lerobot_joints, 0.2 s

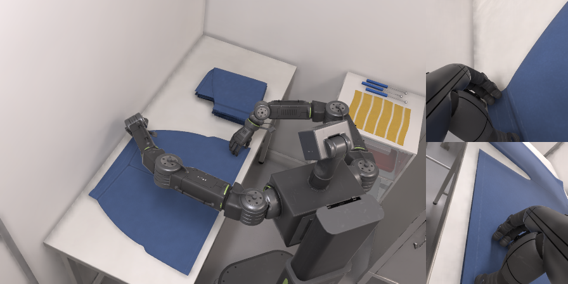R joints 86 20 -96 86 117 -58 -56, 465 49 833, 0 0 -100, -36 93 0, 47, tips 13 9 105, 17 69 105, 3 70 105, -10 70 102, -23 71 92. L joints 88 49 -103 47 119 -44 -44, 670 429 834, 7 10 -99, -88 48 -1, 48, tips 13 -9 105, 18 -70 105, 3 -69 106, -10 -70 102, -23 -72 92. Torso joints 619. Base. Camera -521 676 2268, 57 -28 -77, -35 -93 9
{"right_j1.pos": 85.7, "right_j2.pos": 20.5, "right_j3.pos": -96.3, "right_j4.pos": 86.2, "right_j5.pos": 116.7, "right_j6.pos": -57.7, "right_j7.pos": -55.8, "right_grip.pos": 59, "right_thumb_x.pos": 12.5, "right_thumb_y.pos": 9.5, "right_thumb_z.pos": 104.7, "right_index_x.pos": 17.5, "right_index_y.pos": 69.4, "right_index_z.pos": 105.0, "right_middle_x.pos": 3.3, "right_middle_y.pos": 69.6, "right_middle_z.pos": 105.0, "right_ring_x.pos": -10.4, "right_ring_y.pos": 70.1, "right_ring_z.pos": 102.3, "right_little_x.pos": -23.4, "right_little_y.pos": 71.4, "right_little_z.pos": 91.8, "left_j1.pos": 88.1, "left_j2.pos": 49.2, "left_j3.pos": -103.0, "left_j4.pos": 47.1, "left_j5.pos": 118.7, "left_j6.pos": -44.3, "left_j7.pos": -44.1, "left_grip.pos": 60, "left_thumb_x.pos": 12.7, "left_thumb_y.pos": -8.6, "left_thumb_z.pos": 104.6, "left_index_x.pos": 17.7, "left_index_y.pos": -69.6, "left_index_z.pos": 105.2, "left_middle_x.pos": 3.5, "left_middle_y.pos": -69.3, "left_middle_z.pos": 105.7, "left_ring_x.pos": -10.4, "left_ring_y.pos": -70.2, "left_ring_z.pos": 102.2, "left_little_x.pos": -23.2, "left_little_y.pos": -71.9, "left_little_z.pos": 91.7, "t1.pos": 619.1, "forward.pos": 0.0, "left.pos": 0.0, "turn_left.pos": 0.0}

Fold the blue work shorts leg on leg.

{"right_j1.pos": 85.3, "right_j2.pos": 20.3, "right_j3.pos": -96.4, "right_j4.pos": 85.7, "right_j5.pos": 116.5, "right_j6.pos": -57.6, "right_j7.pos": -56.2, "right_grip.pos": 59, "right_thumb_x.pos": 12.7, "right_thumb_y.pos": 9.2, "right_thumb_z.pos": 104.7, "right_index_x.pos": 17.5, "right_index_y.pos": 69.1, "right_index_z.pos": 105.5, "right_middle_x.pos": 3.4, "right_middle_y.pos": 69.6, "right_middle_z.pos": 105.0, "right_ring_x.pos": -10.5, "right_ring_y.pos": 69.9, "right_ring_z.pos": 102.3, "right_little_x.pos": -23.4, "right_little_y.pos": 71.4, "right_little_z.pos": 91.8, "left_j1.pos": 87.2, "left_j2.pos": 48.5, "left_j3.pos": -102.5, "left_j4.pos": 45.7, "left_j5.pos": 119.2, "left_j6.pos": -44.4, "left_j7.pos": -45.1, "left_grip.pos": 60, "left_thumb_x.pos": 12.2, "left_thumb_y.pos": -8.8, "left_thumb_z.pos": 104.8, "left_index_x.pos": 17.6, "left_index_y.pos": -69.5, "left_index_z.pos": 105.3, "left_middle_x.pos": 3.5, "left_middle_y.pos": -69.3, "left_middle_z.pos": 104.7, "left_ring_x.pos": -10.4, "left_ring_y.pos": -70.1, "left_ring_z.pos": 102.2, "left_little_x.pos": -23.0, "left_little_y.pos": -71.4, "left_little_z.pos": 91.6, "t1.pos": 618.8, "forward.pos": 0.0, "left.pos": 0.0, "turn_left.pos": 0.0}
